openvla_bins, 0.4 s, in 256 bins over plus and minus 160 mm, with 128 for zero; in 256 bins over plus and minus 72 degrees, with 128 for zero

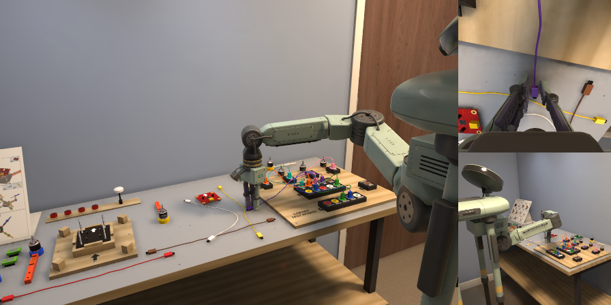R 86 182 1102, 5 95 31, 54 24 -81, 19. Base. Camera 539, -5 -95 -31

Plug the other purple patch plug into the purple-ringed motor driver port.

128 128 128 128 128 128 22 128 128 128
